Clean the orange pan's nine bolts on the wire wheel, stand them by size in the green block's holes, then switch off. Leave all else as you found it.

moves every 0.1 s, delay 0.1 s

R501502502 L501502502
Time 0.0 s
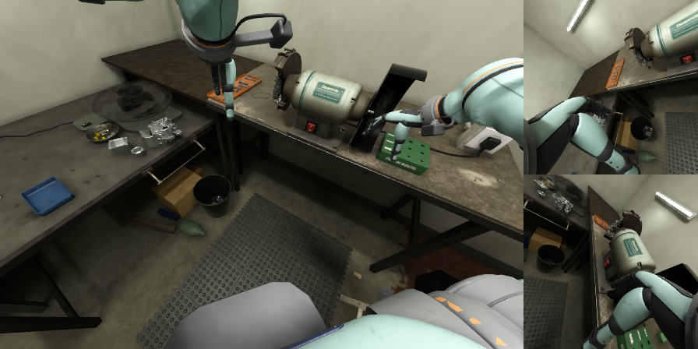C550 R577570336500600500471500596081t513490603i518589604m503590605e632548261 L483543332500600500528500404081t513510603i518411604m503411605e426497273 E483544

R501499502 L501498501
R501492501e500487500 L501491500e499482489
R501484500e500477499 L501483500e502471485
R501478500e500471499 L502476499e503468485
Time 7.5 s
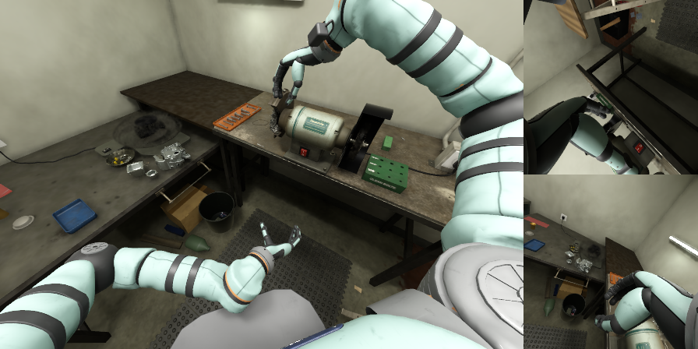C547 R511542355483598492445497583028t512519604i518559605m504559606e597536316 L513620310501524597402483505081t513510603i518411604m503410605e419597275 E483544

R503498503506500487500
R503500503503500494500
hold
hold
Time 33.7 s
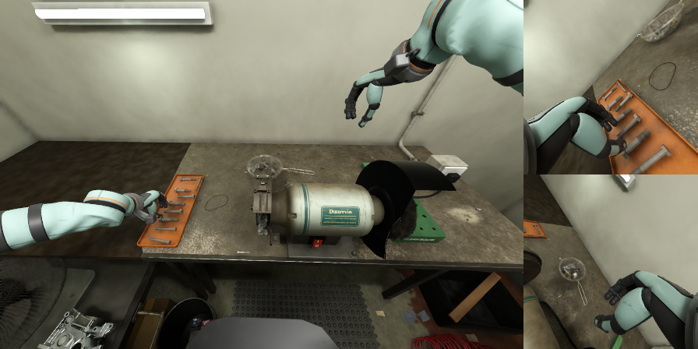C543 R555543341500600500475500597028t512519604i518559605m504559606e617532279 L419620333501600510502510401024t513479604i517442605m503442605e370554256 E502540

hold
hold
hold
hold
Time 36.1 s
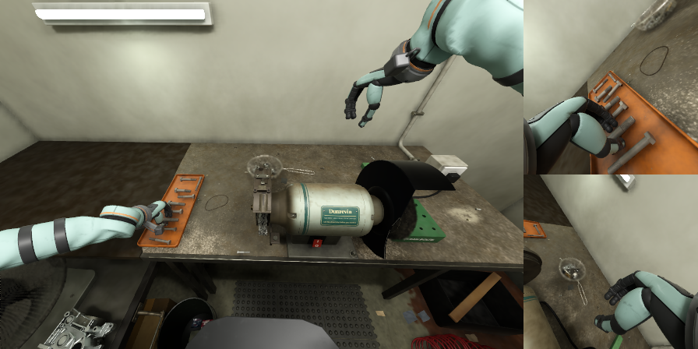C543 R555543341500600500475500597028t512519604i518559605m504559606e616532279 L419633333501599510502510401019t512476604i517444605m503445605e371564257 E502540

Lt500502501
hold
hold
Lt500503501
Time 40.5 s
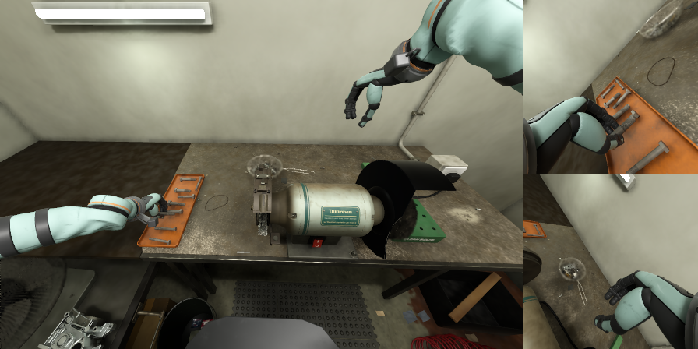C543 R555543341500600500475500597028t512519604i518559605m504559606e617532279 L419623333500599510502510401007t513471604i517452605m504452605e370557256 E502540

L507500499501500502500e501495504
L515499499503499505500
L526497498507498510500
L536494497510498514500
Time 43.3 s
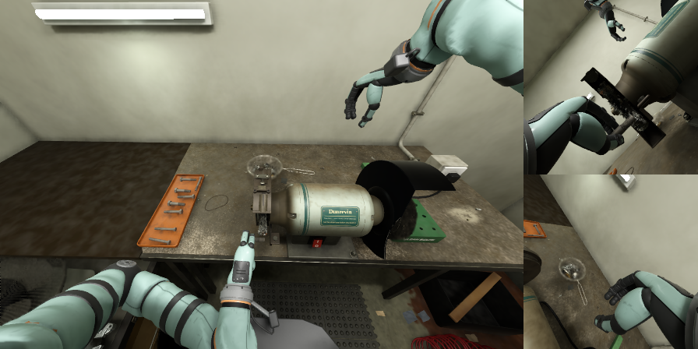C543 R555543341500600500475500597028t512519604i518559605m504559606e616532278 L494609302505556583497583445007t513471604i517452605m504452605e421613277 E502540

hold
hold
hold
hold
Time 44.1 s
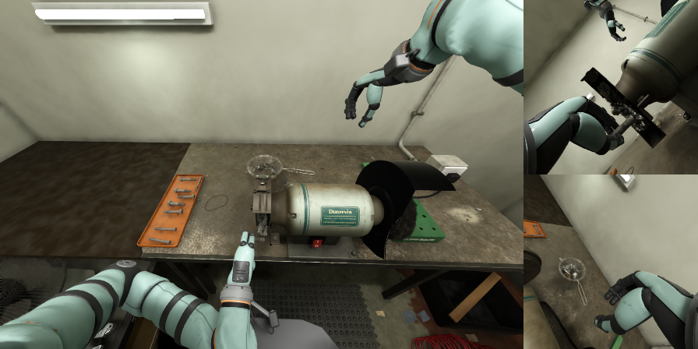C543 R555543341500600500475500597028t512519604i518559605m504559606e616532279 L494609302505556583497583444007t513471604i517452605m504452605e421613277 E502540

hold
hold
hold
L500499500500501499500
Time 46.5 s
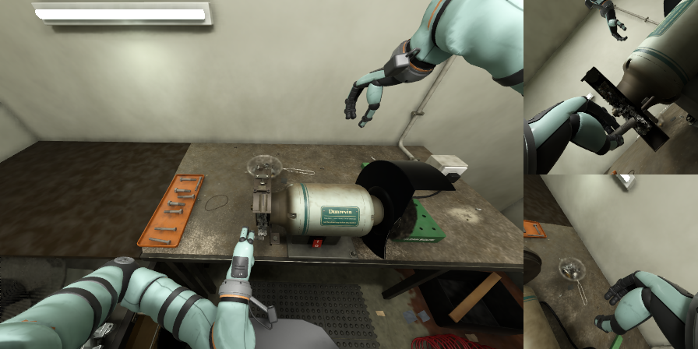C543 R555543341500600500475500597028t512519604i518559605m504559606e616532279 L494608303506556583497583444007t512472604i518453605m504451605e420612279 E502540

Lt505483494
hold
hold
L501501500
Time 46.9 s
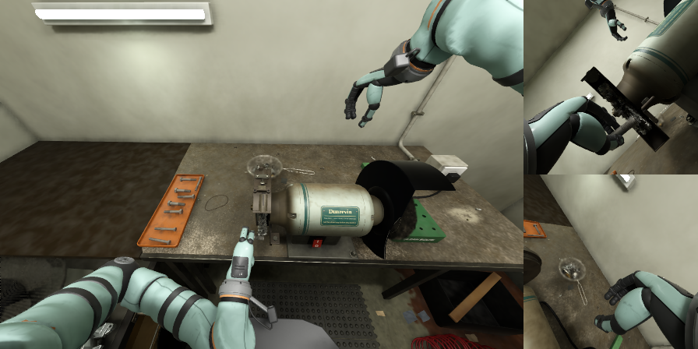C543 R555543341500600500475500597028t512519604i518559605m504559606e616532279 L494608303506556583497583444007t513472604i518453605m504451605e420612279 E502540

hold
hold
L500500500
hold
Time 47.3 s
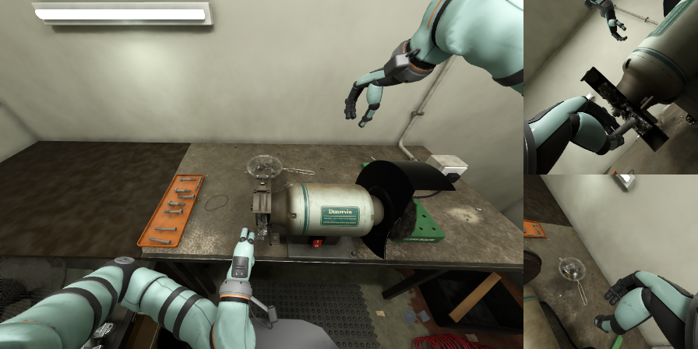C543 R555543341500600500475500597028t512519604i518559605m504559606e616532279 L494608304506556583497583444007t513472604i518453605m504451605e420612279 E502540

hold
hold
hold
hold
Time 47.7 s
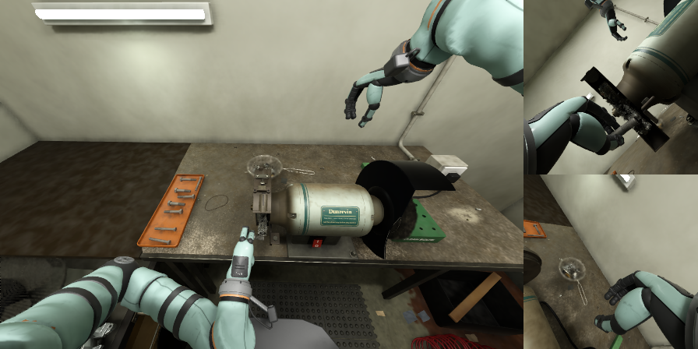C543 R555543341500600500475500597028t512519604i518559605m504559606e616532279 L494608304506556583497583444007t513472604i518453605m504451605e420612279 E502540

hold
hold
hold
hold
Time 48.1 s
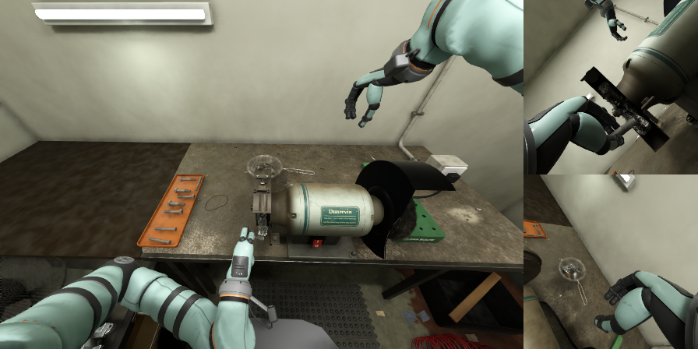C543 R555543341500600500475500597028t512519604i518559605m504559606e616532279 L494608304506556583497583444007t513472604i518453605m504451605e420612279 E502540

hold
Lt506483494
hold
hold
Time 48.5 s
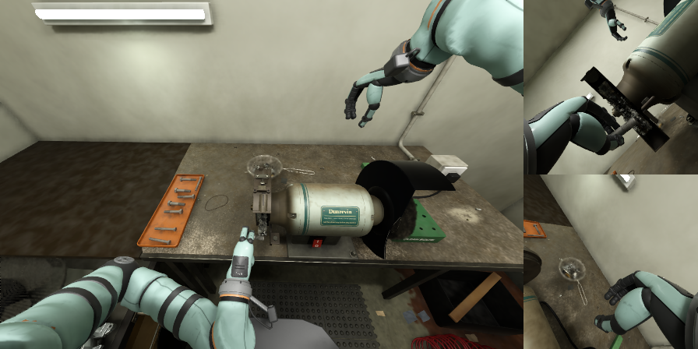C543 R555543341500600500475500597028t512519604i518559605m504559606e616532279 L494608304506556583497583444007t513472604i518453605m504451605e420612279 E502540

hold
hold
hold
hold
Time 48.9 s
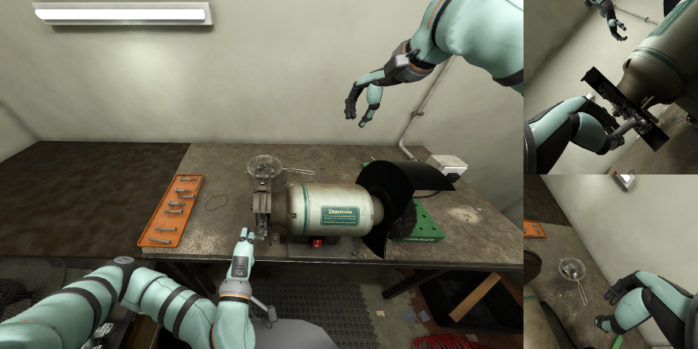C543 R555543341500600500475500597028t512519604i518559605m504559606e616532279 L494608304506556583497583444007t513472604i518453605m504451605e420612279 E502540

hold
hold
hold
hold
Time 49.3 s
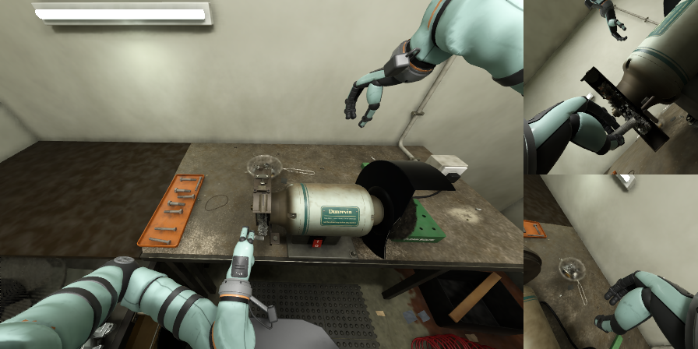C543 R555543341500600500475500597028t512519604i518559605m504559606e616532279 L494608304506556583497583444007t513472604i518453605m504451605e420612279 E502540

hold
hold
hold
hold
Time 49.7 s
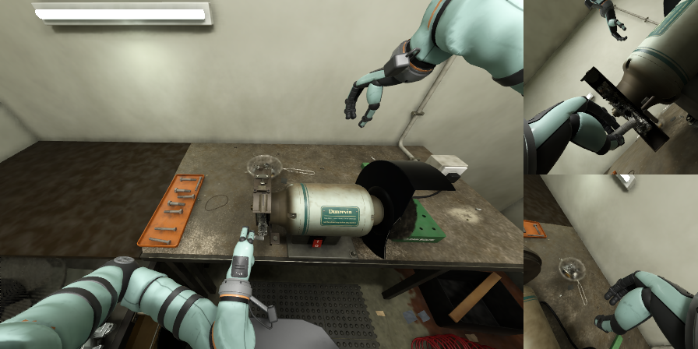C543 R555543341500600500475500597028t512519604i518559605m504559606e616532279 L494608304506556583497583444007t513472604i518453605m504451605e420612279 E502540

hold
hold
hold
hold
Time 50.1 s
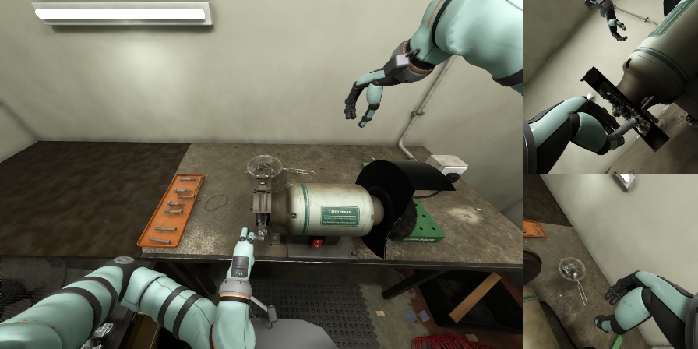C543 R555543341500600500475500597028t512519604i518559605m504559606e616532279 L494608304506556583497583444007t513472604i518453605m504451605e420612279 E502540

hold
hold
hold
hold
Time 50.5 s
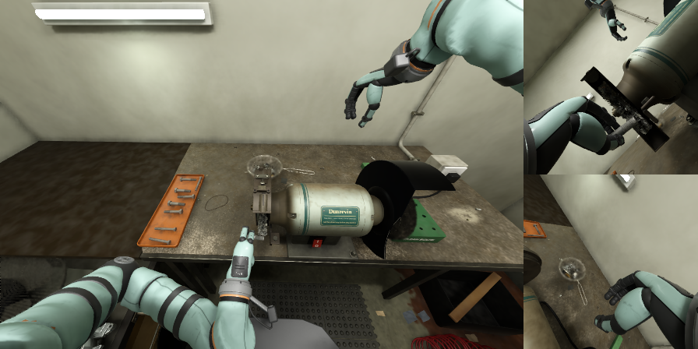C543 R555543341500600500475500597028t512519604i518559605m504559606e616532279 L494608304506556583497583444007t513472604i518453605m504451605e420612279 E502540

hold
hold
Lt507482493
hold
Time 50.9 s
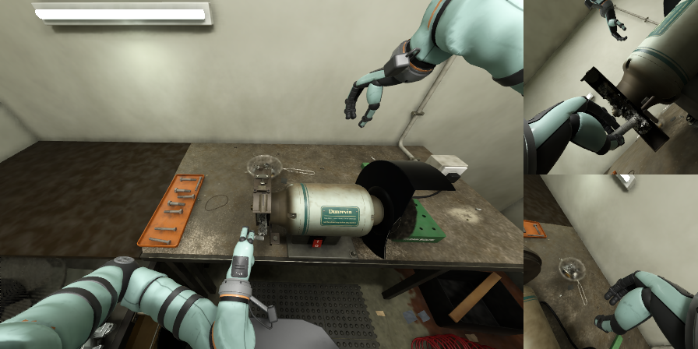C543 R555543341500600500475500597028t512519604i518559605m504559606e616532279 L494608304506556583497583444007t513472604i518453605m504451605e420612279 E502540

hold
hold
hold
hold
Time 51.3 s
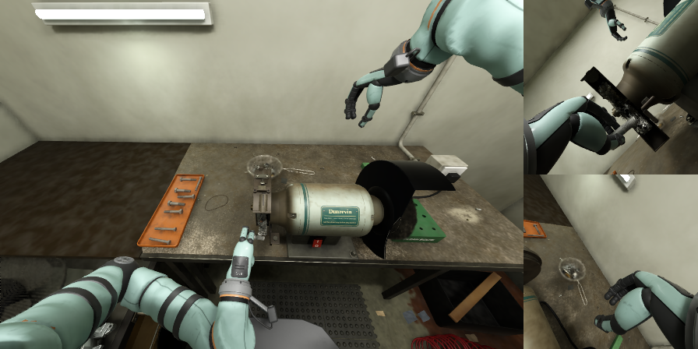C543 R555543341500600500475500597028t512519604i518559605m504559606e616532279 L494608304506556583497583444007t514472604i518453605m504452605e420612279 E502540

hold
hold
hold
Lt504482493
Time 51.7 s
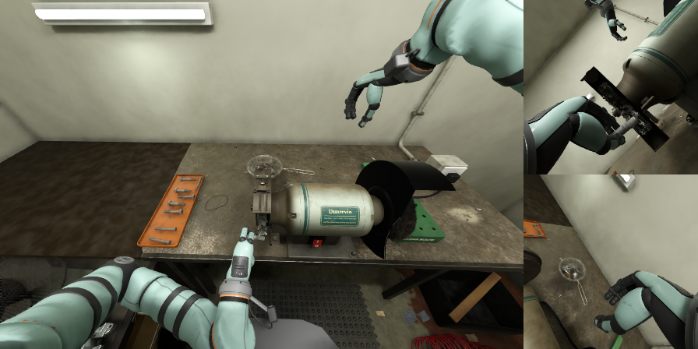C543 R555543341500600500475500597028t512519604i518559605m504559606e616532279 L494608304506556583497583444007t515472604i518453605m504452605e420612279 E502540

hold
hold
hold
hold
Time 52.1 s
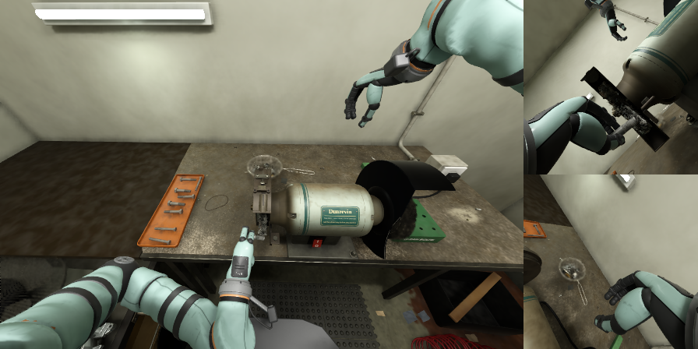C543 R555543341500600500475500597028t512519604i518559605m504559606e616532279 L494608304506556583497583444007t514472604i518453605m504452605e420612279 E502540

hold
hold
hold
hold
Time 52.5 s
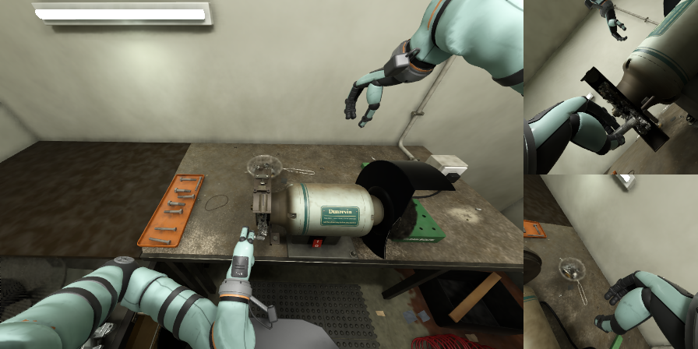C543 R555543341500600500475500597028t512519604i518559605m504559606e616532279 L494608304506556583497583444007t514472604i518454605m504452605e420612279 E502540

hold
hold
hold
hold
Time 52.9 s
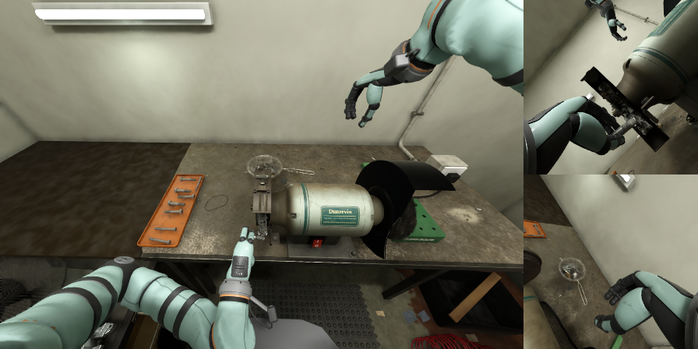C543 R555543341500600500475500597028t512519604i518559605m504559606e616532279 L494608304506556583497583444007t514472604i518454605m504452605e420612279 E502540

hold
hold
hold
hold
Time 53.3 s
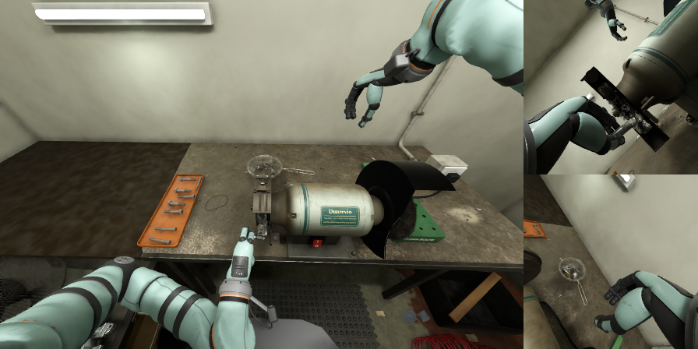C543 R555543341500600500475500597028t512519604i518559605m504559606e616532279 L494608304506556583497583444007t514472604i518454605m504452605e420612279 E502540

hold
hold
hold
hold
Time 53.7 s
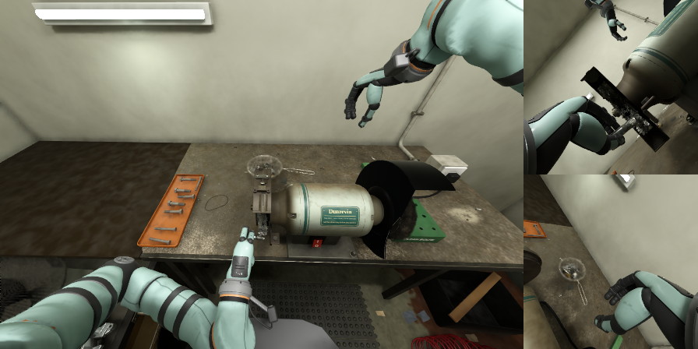C543 R555543341500600500475500597028t512519604i518559605m504559606e616532279 L494608304506556583497583444007t514472604i518454605m504452605e420612279 E502540

hold
hold
hold
hold
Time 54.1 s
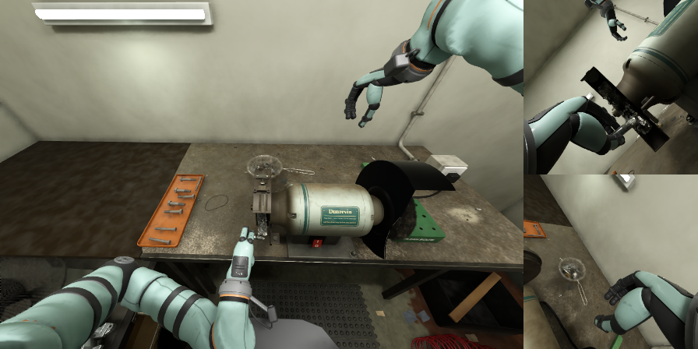C543 R555543341500600500475500597028t512519604i518559605m504559606e616532279 L494608304506556583497583444007t514472604i518454605m504452605e420612279 E502540

hold
hold
hold
hold
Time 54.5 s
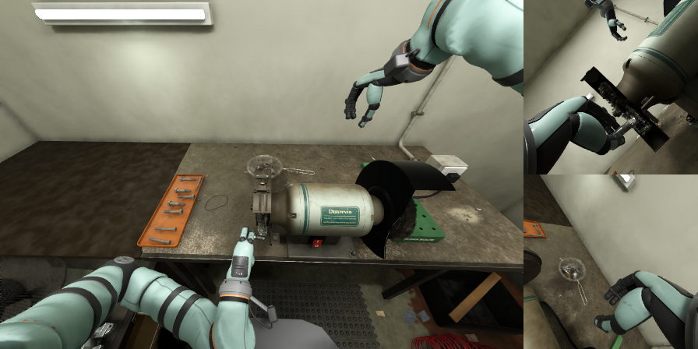C543 R555543341500600500475500597028t512519604i518559605m504559606e616532279 L494608304506556583497583444007t514472604i518454605m504452605e420612279 E502540

hold
hold
hold
hold
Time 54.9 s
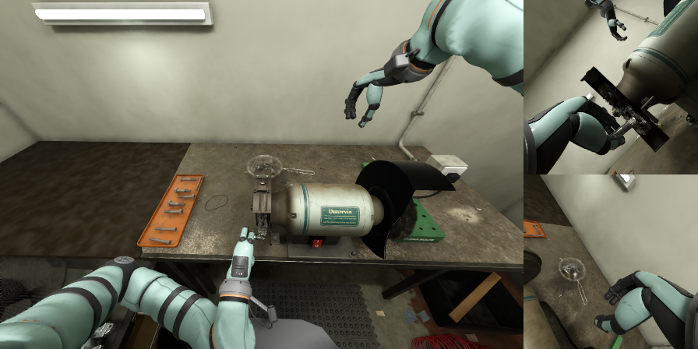C543 R555543341500600500475500597028t512519604i518559605m504559606e616532279 L494608304506556583497583444007t514472604i518454605m504452605e420612279 E502540

hold
hold
hold
hold
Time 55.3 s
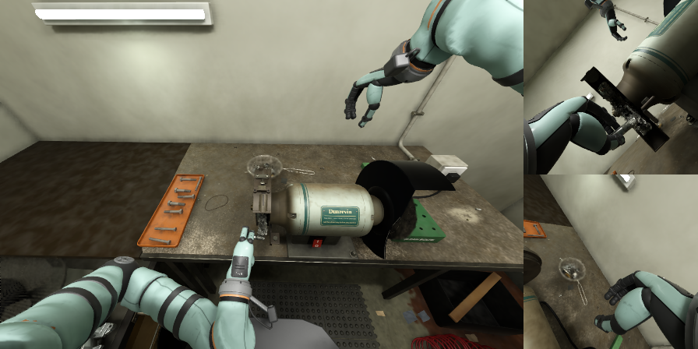C543 R555543341500600500475500597028t512519604i518559605m504559606e616532279 L494608304506556583497583444007t514472604i518454605m504452605e420612279 E502540

hold
hold
Lt503482494i499507498
hold
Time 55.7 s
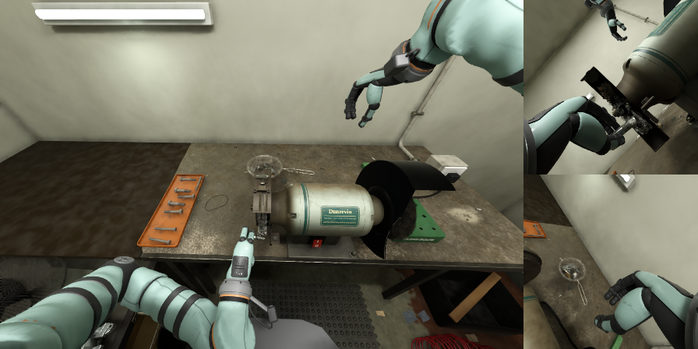C543 R555543341500600500475500597028t512519604i518559605m504559606e616532279 L494608304506556583497583444007t514472604i518454605m504452605e420612279 E502540

hold
hold
hold
hold
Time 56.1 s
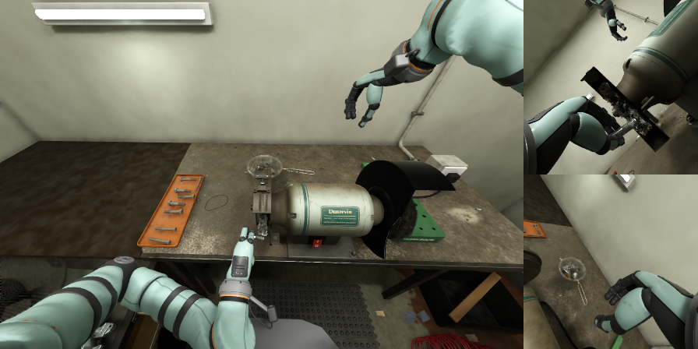C543 R555543341500600500475500597028t512519604i518559605m504559606e616532279 L494608304506556583497583444007t513472605i518454605m504452605e420612279 E502540

hold
hold
hold
hold
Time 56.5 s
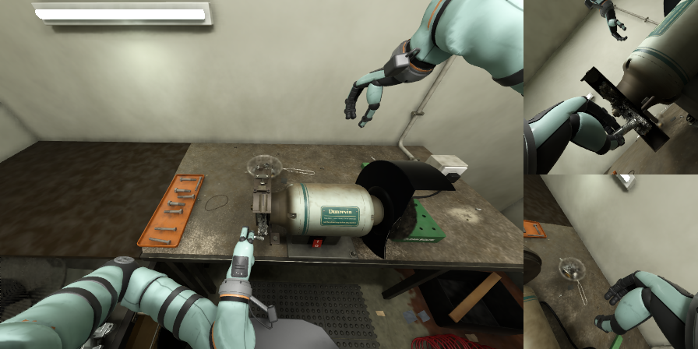C543 R555543341500600500475500597028t512519604i518559605m504559606e616532279 L494608304506556583497583444007t513472605i518454605m504452605e420612279 E502540

hold
hold
hold
hold
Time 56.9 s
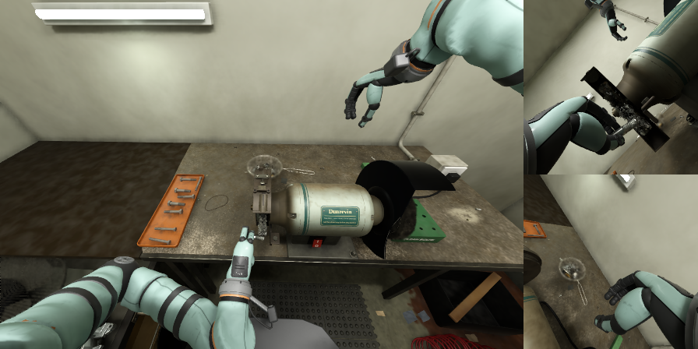C543 R555543341500600500475500597028t512519604i518559605m504559606e616532279 L494608304506556583497583444007t513472605i518454605m504452605e420612279 E502540

hold
hold
hold
hold
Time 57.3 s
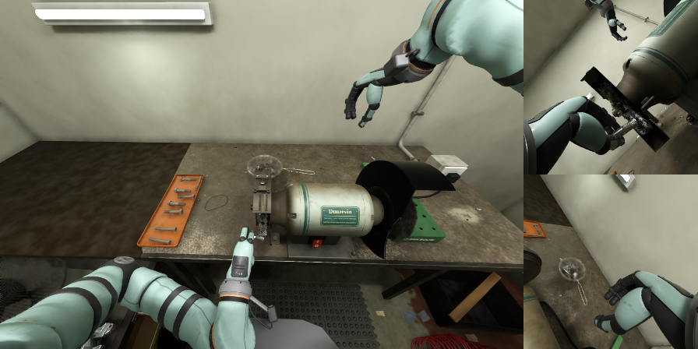C543 R555543341500600500475500597028t512519604i518559605m504559606e616532279 L494608304506556583497583444007t513472605i518454605m504452605e420612279 E502540

hold
Lt505482493
hold
hold
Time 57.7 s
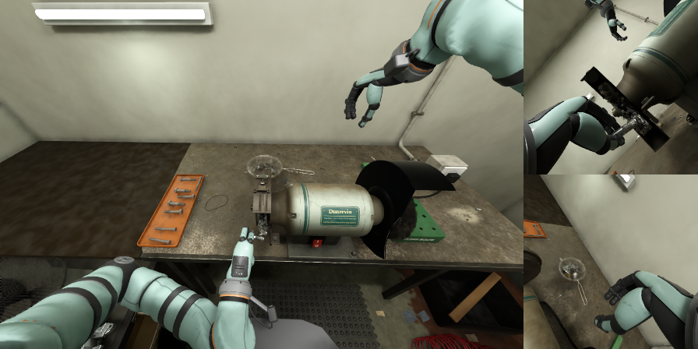C543 R555543341500600500475500597028t512519604i518559605m504559606e616532279 L494608304506556583497583444007t513472605i518454605m504452605e420612279 E502540

hold
hold
hold
hold
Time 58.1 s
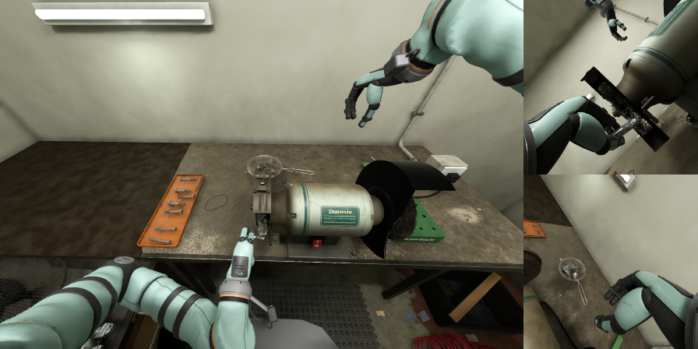C543 R555543341500600500475500597028t512519604i518559605m504559606e616532279 L494608304506556583497583444007t513472604i518454605m504451605e420612279 E502540

hold
hold
hold
hold
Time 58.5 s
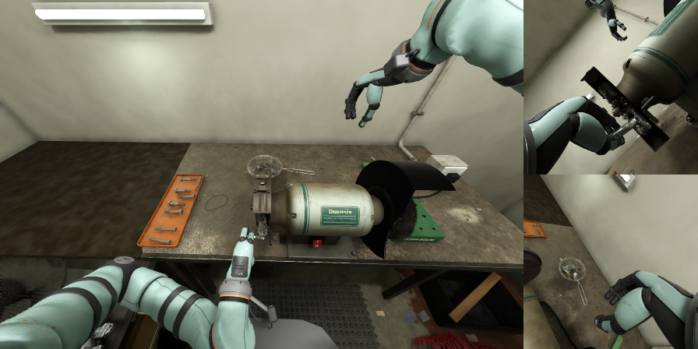C543 R555543341500600500475500597028t512519604i518559605m504559606e616532279 L494608304506556583497583444007t513472604i518454605m504451605e420612279 E502540

hold
hold
hold
hold
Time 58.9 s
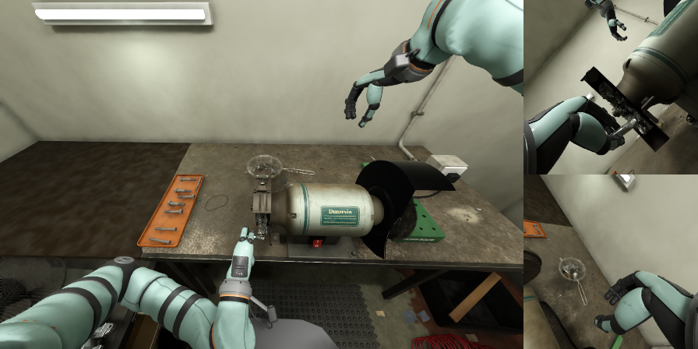C543 R555543341500600500475500597028t512519604i518559605m504559606e616532279 L494608304506556583497583444007t513472604i518454605m504451605e420612279 E502540

hold
hold
hold
hold
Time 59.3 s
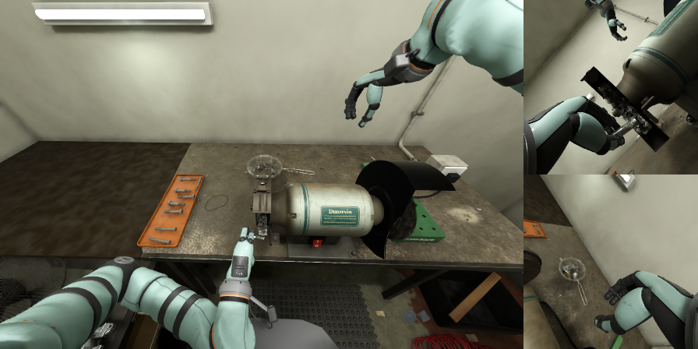C543 R555543341500600500475500597028t512519604i518559605m504559606e616532279 L494608304506556583497583444007t513472604i518454605m504451605e420612279 E502540

hold
hold
hold
hold
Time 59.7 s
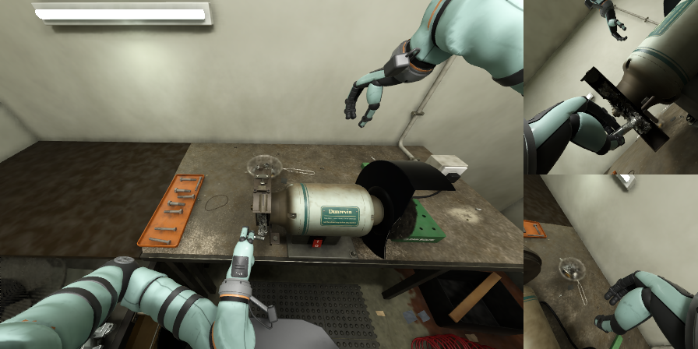C543 R555543341500600500475500597028t512519604i518559605m504559606e616532279 L494608304506556583497583444007t513472604i518454605m504451605e420612279 E502540

hold
hold
hold
hold
